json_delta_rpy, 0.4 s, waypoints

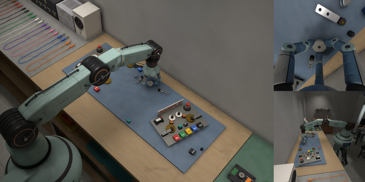R -68 -712 886, 1 -1 -100, 2 -100 1, 29, tips 0 -22 146, 20 11 146, -20 11 146. Base. Camera -726 116 2085, 43 -47 -77, -72 -69 2

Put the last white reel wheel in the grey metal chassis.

{"arm": {"position": {"x": 85.5, "y": 26.2, "z": 50.0}, "rotation": {"roll": 0.1, "pitch": 0.0, "yaw": 0.0}, "grip": 0.10, "thumb": {"thumb_x": 0.0, "thumb_y": 6.5, "thumb_z": -2.3}, "index": {"index_x": -8.3, "index_y": -5.1, "index_z": -4.1}, "middle": {"middle_x": 8.8, "middle_y": -5.2, "middle_z": -3.8}}, "base": {"forward": -0.4, "left": 0.0, "turn_left": 0.0}}
